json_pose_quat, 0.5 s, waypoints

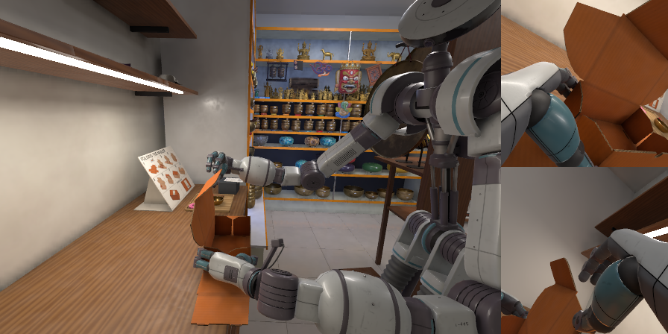R 754 -125 1072, 10 90 -43, 7 43 90, 52, tips 15 16 153, 30 85 154, 6 93 154. L 671 144 891, 8 -93 -37, -100 -5 -8, 119, tips 20 21 147, 31 -139 145, 7 -137 151. Base. Camera 601 792 1316, 1 -98 -22, -100 -2 3
{"right": {"position": [0.754, -0.125, 1.072], "rotation": [0.022, 0.054, 0.845, 0.532], "gripper": 0.052, "thumb": [0.015, 0.016, 0.153], "index": [0.030, 0.085, 0.154], "middle": [0.006, 0.093, 0.154]}, "left": {"position": [0.671, 0.144, 0.891], "rotation": [0.361, 0.583, -0.588, 0.429], "gripper": 0.119, "thumb": [0.020, 0.021, 0.147], "index": [0.031, -0.139, 0.145], "middle": [0.007, -0.137, 0.151]}, "base": [0.000, 0.000, 0.000]}

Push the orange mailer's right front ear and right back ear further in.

{"right": {"position": [0.754, -0.148, 1.075], "rotation": [0.014, 0.060, 0.846, 0.529], "gripper": 0.050, "thumb": [0.021, 0.023, 0.153], "index": [0.030, 0.093, 0.154]}, "left": {"position": [0.671, 0.144, 0.889], "rotation": [0.365, 0.581, -0.590, 0.426], "thumb": [0.016, 0.011, 0.149], "index": [0.031, -0.132, 0.148], "middle": [0.006, -0.126, 0.153]}}
